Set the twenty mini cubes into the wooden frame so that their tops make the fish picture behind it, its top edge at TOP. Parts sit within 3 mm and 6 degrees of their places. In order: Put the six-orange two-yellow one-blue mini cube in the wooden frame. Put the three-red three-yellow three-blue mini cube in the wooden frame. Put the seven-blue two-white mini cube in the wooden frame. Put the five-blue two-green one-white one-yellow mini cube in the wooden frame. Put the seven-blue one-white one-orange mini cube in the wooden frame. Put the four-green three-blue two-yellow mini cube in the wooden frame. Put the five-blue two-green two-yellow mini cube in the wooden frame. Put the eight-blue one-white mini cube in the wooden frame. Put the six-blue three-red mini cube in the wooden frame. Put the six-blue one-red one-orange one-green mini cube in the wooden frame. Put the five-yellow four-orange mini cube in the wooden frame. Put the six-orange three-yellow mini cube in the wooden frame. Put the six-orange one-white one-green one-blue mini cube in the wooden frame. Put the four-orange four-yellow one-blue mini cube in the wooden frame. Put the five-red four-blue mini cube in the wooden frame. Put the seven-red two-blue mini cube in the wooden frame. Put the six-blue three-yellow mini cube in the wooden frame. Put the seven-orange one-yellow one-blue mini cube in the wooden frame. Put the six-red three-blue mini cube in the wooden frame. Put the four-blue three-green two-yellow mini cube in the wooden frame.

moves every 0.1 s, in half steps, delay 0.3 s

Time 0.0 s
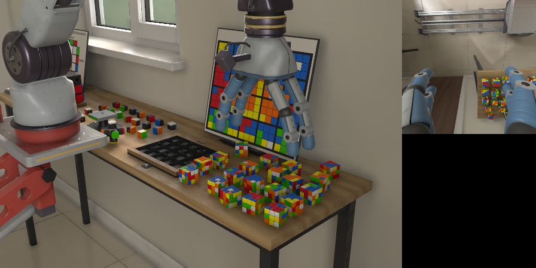C520 R525563419499600500434499575126t518426647i518574647m482574647r482426647e458473480

hold
R489500510
R473500525501500498500
R448500547
R423500569
R415498578
R419498573
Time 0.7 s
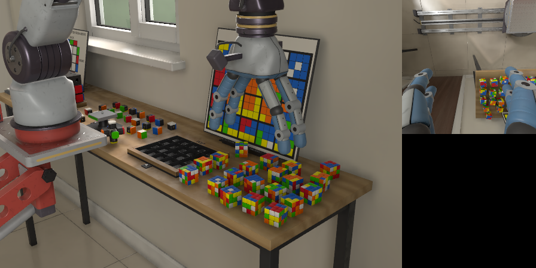C520 R521563423500600500434500575126t518426647i518574647m482574647r482426647e455470481

R434500558
R453500542
R474502523
R490500508
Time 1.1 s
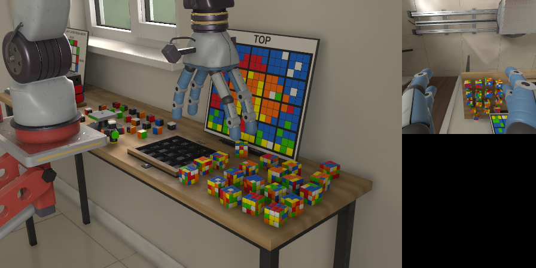C520 R506563437500600500434500575126t518426647i518574647m482574647r482426647e442457493

hold
hold
hold
B500498502
B500494508
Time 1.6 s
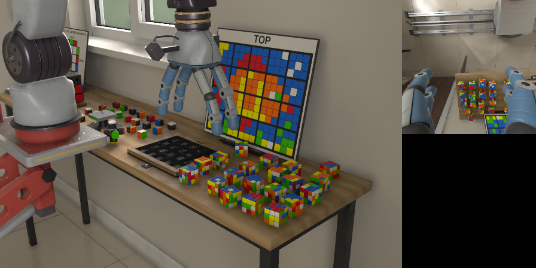C520 R499563442500600500434500575126t518426647i518574647m482574647r482426647e437454497

B500488517
B500481526
B499475534
B498468542
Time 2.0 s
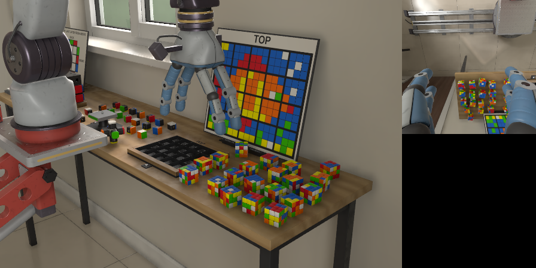C520 R500563444500600500433500574126t518426647i518574647m482574647r482426647e438454497

B497462550
B496456557
B493451562
B489447568
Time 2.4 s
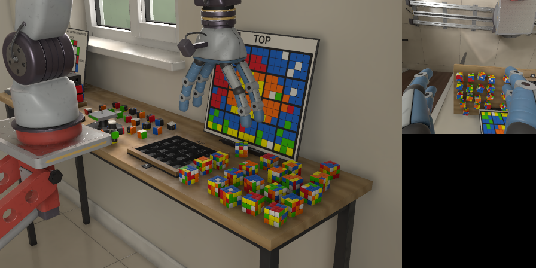C520 R511563451500600500425500566126t518426647i518574647m482574647r482426647e442454498

B486442573
B482439577
B477437579
B473436582
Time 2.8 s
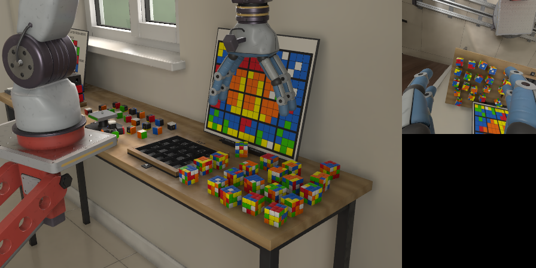C520 R527563465500600500414500551126t518426647i518574647m482574647r482426647e450454498

B468436583
B464438584
B461441583
B458446582
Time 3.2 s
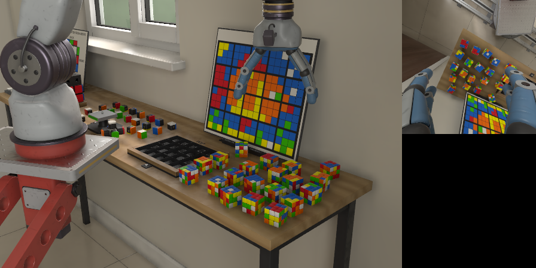C520 R539563478500600500405500532126t518426647i518574647m482574647r482426647e458454494

B456450579
B456455576
B456461572
B458466567
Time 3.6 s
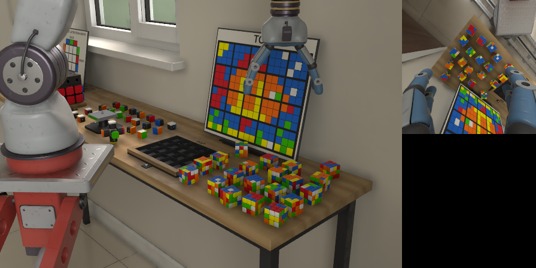C520 R544563492500600500400500505126t518426647i518574647m482574647r482426647e462454487

B461471561
B464477555
B469482548
B474486541
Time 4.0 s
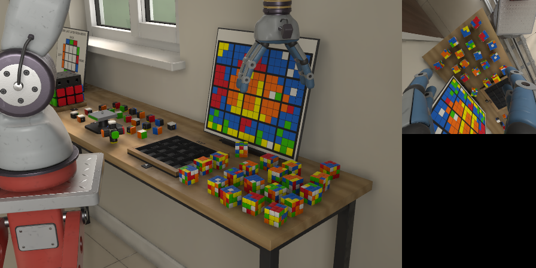C520 R541563500500600500401500484126t518426647i518574647m482574647r482426647e462454477

B479490533
B484493524
B489495516
hold
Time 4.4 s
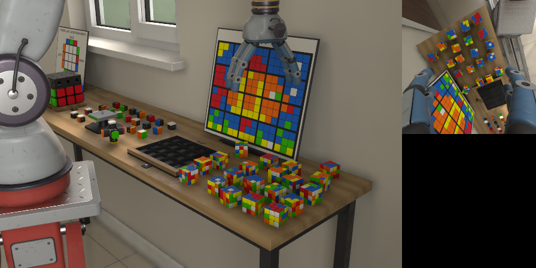C520 R535563503500600500405500470126t518426647i518574647m482574647r482426647e460454469

hold
hold
hold
hold
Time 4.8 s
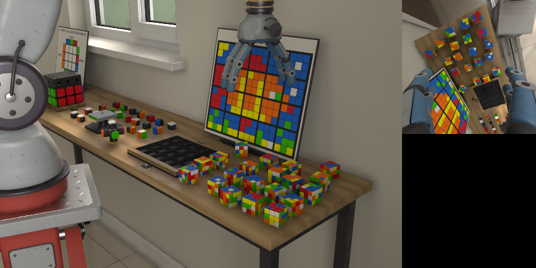C520 R533563503500600500406500466126t518426647i518574647m482574647r482426647e459454466

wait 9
R507510499500506500500t500503500i500497500m500497500r500503500
R514520498500512500500t500506500i500494500m500494500r500506500
R523532497500520500500t500509500i500491500m500491500r500509500
R530540496500524500500t500510500i500491500m500491500r500509500
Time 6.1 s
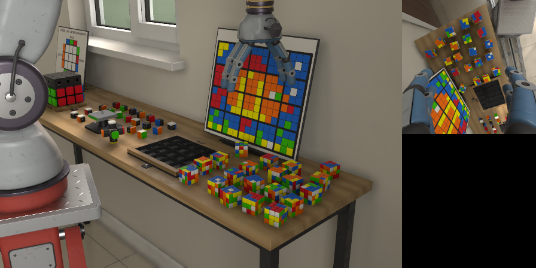C520 R533563503500600500406500467126t518426647i518574647m482574647r482426647e459454466

R536548494500528500500t500509500i500490500m500490500r500510500
R537548495500530500500t500507500i500490500m500490500r500510500
R537550495500530500500t500505500i500489500m500489500r500511500
R537550495501530498500t500505500i500489500m500489500r500511500
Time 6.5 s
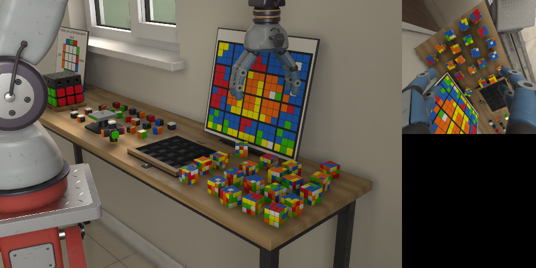C520 R538569503499600500402499479112t518436647i518564647m482564647r482436647e465457468

R537548495501530498500t500506500i500489499m500489499r500511499
R537548495500530500500t500507499i500489494m500489494r500511494
R537550495500530500500t500508500i500489490m500489490r500511490
R537550495500530500500t500509497i500490487m500490487r500510487
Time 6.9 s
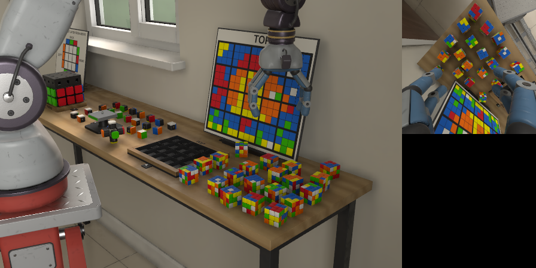C520 R546580502499600500400499502090t518445647i518551647m482551647r482449647e475463470

R537550495501530498500t500509493i500491489m500491489r500509489
R537550495501528498500t500509491i500491494m500491494r500509494
R537548495500528500500t500509489i500497498m500497498r500503498
R537550495500530500500t500509490i500497499m500497499r500503499
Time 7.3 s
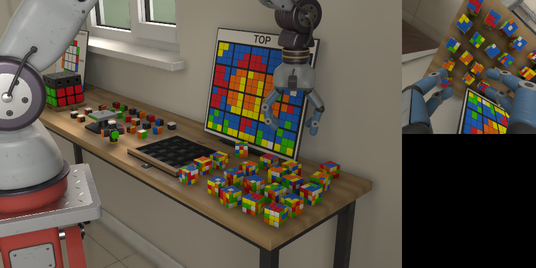C520 R553589501499600500402499521068t518453647i518537639m482537639r482463639e484471472

R537550495501530498500t500509494i500497500m500497500r500503500
R536548494501528498500t500505500i500498500m500498500r500502500
R535544496500526500500t500500503i500490496m500490496r500510496
R530540496500524500500t500494502i500499500m500499500r500501500
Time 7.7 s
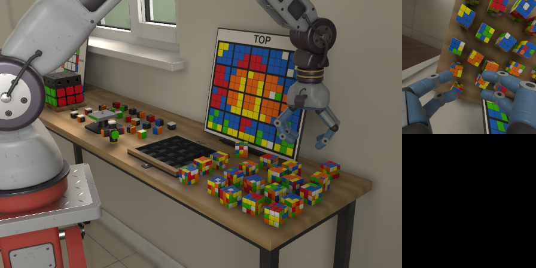C520 R562601500499600500410499544044t518468633i518528631m482528631r482472631e493480474

R523530497500518500500t500498498
R514520498501512498500t500502497
R507510499
hold
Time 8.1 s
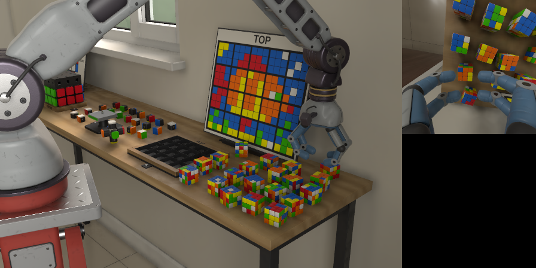C520 R569611499499600500421499561036t518470633i518522629m482522629r482478629e500489474

Rt500503500
R500500500
R500502500
R495512498
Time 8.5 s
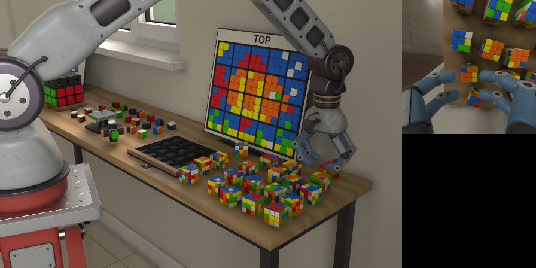C520 R571614498500600501424500565037t518472630i518525631m482525631r482475631e501491474

R491522496497500501500
R493526497
R497524501
R500520500
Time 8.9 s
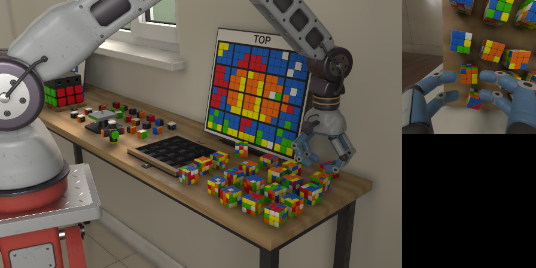C520 R570615498500600500424500565035t518474631i518525631m482525631r482475631e502491474

R502516501t500502500i500498500m500498500r500502500
R500510500t500505500i500495500m500495500r500505500
Ri500495500m500495500r500505500
Rt500504500
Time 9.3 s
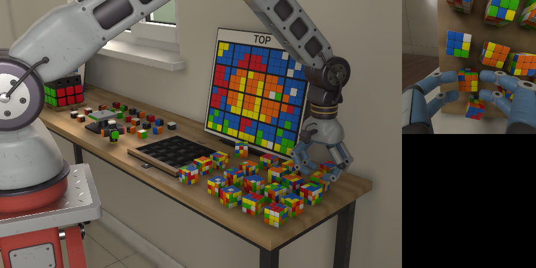C520 R570620498500600499424500565035t518475631i518525631m482525631r482475631e503494475

Rt500500499i500497499m500498499r500502499
R500490500t500502498i500494497m500494497r500506497
R500478500t500504497i500491495m500491495r500509495
R502460501m500491496
R497452501500502500500
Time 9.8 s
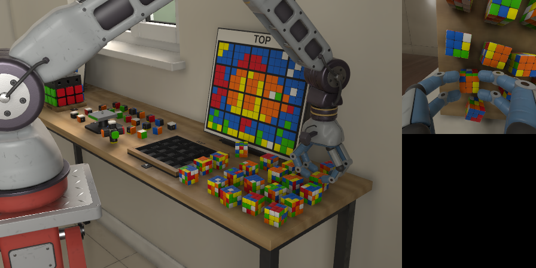C520 R570621498500600499424500565029t518478631i518522631m482522631r482478631e503495475

R484454512500518500500
R464466526500536500500
R444476541502556501500
R429484551502574501500
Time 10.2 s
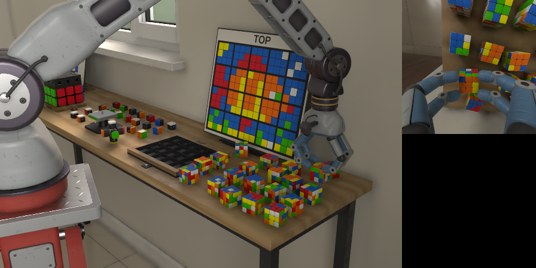C520 R570613498500600500425500566029t518477630i518522631m482522631r482478631e501490474

R417492559500586500500
R410494563499592502500
R411496565501592503500
R412498564502592501500
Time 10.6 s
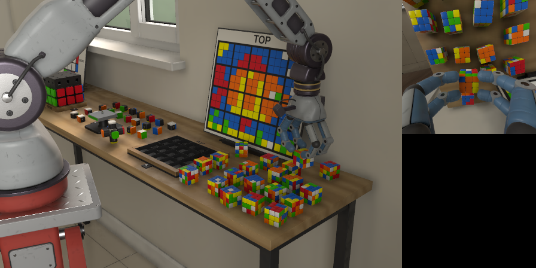C520 R561608504500600500449500586029t518477630i518522631m482522631r482477631e493482478

R410498563502594501500
R410498565502594501500
R410500565502592501500
R410500563501592503500
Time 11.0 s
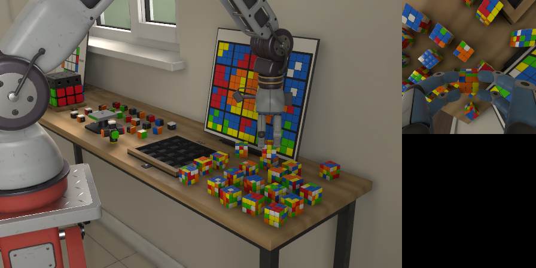C520 R540607519500600500522500598029t518477630i518522631m482522631r482478631e483476485

R410500563501594503500
R412502564502594501500
R412502564502592501500
R410502563501592503500
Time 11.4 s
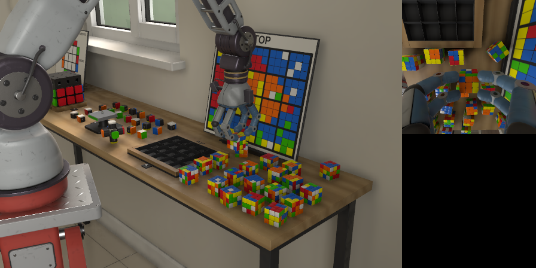C520 R520607533500600500579500562029t518477630i518522631m482522631r482478631e473472493

R410504565501594503500
R412506564502592501500
R419506558500586500500
R427504551500576500500
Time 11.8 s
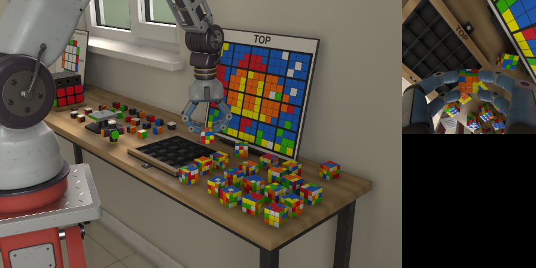C520 R501607546500600500600500498029t518477630i518522631m482522631r482477631e463471501

R445504539502558501500
R464502527502540501500
R483502514501520503500
R494500504
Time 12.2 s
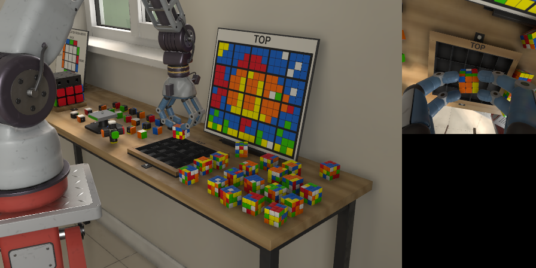C520 R484608559501600499579499439029t518477630i518522631m482522631r482478631e453471508

R500500500
R500500500500500500500
hold
hold
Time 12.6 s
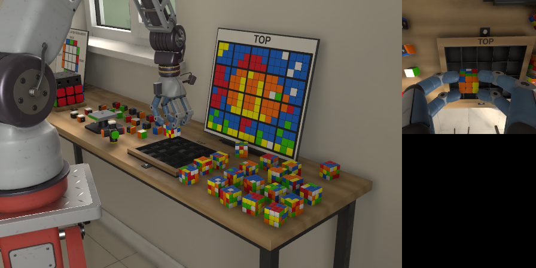C520 R479609563500600500567500426029t518477630i518522631m482522631r482477631e451472510

R504502502
R505504502
R505508502
R502512501
R500526500
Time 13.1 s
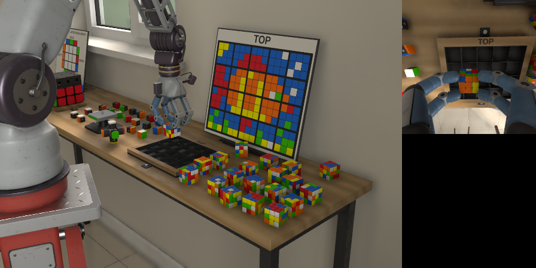C520 R479609563500600500567500426029t518477630i518522631m482522631r482477631e451472510

R500538500
R500540500
R500534500t500503498i500493497m500494497r500508496
R500520500t500501500i500498499m500498499r500503499
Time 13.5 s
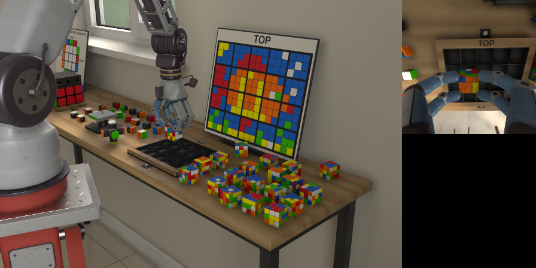C520 R480611563500600500567500426029t518477630i518522631m482522631r482477631e452474512

R500510500t500499500i500501500m500501500r500499500
R500502500
R500502500498500499500t500498500i500501500m500501500r500498500
Ri500502500m500502500
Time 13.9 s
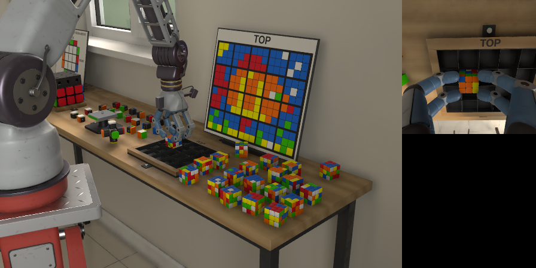C520 R479619563500600500567500426029t518477630i518522631m482522631r482477631e454478515

Rt500498500i500503500m500503500r500498500
R500498500r500498500
R500488500
R503476497
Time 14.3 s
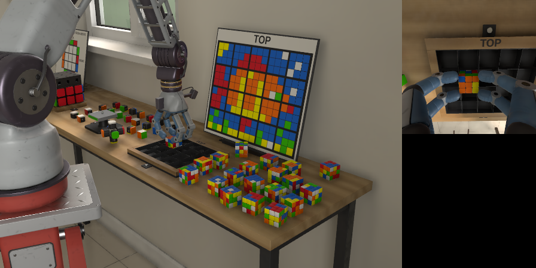C520 R480620563500600499567499426032t518476630i518523631m482523631r482476631e454479516

R517470486
R534474469
R553480449
R570490433500498500500
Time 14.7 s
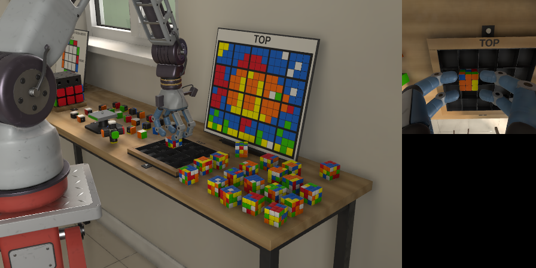C520 R480617563500600499567499426035t518474630i518525631m482525631r482474631e453477514

R580496424
R582502420500498500500
R577508425500496500500
R569512434
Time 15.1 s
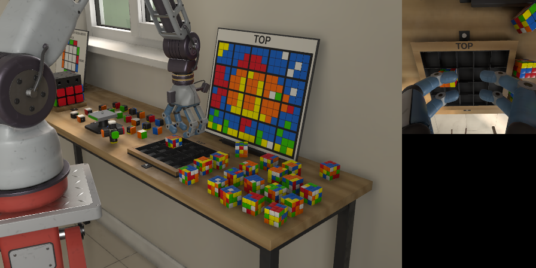C520 R490613553500600500567500426035t518474630i518526631m482525631r482474631e459473507

R553512451
R534508467
R518504484
hold
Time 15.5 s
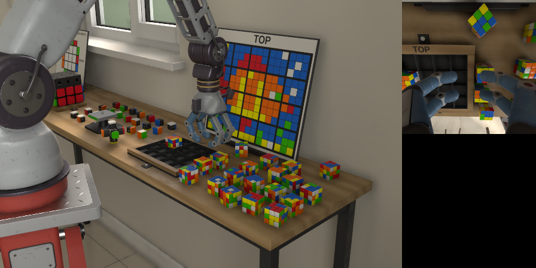C520 R505614539500600500569500427035t518474630i518526631m482525631r482474631e469473499

R500500500
hold
R500502500
R500516500500498500500
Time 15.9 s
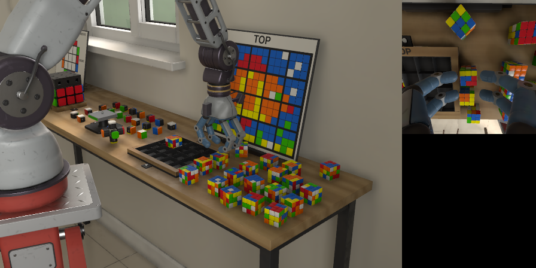C520 R512615533500600500569500427035t518474630i518526631m482525631r482474631e472474496

R500528500
R500526500
R500516500t500503500i500498500m500498500r500502500
R500510500t500506500i500495500m500495500r500505500
Ri500495500m500495500r500505500
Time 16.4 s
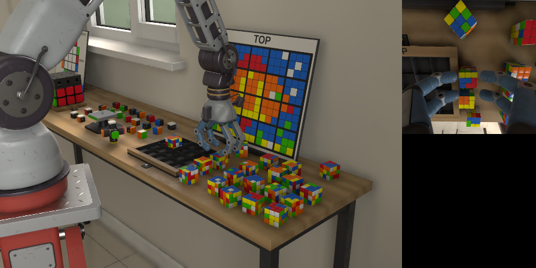C520 R512617533500600500569500428035t518474630i518526631m482525631r482474631e474476498

Rt500500499i500499499m500499499r500501499
Rt500501499i500496498m500497498r500503498
R500490500t500503498i500492496m500493497r500507497
R500476500t500504498m500493497r500508497
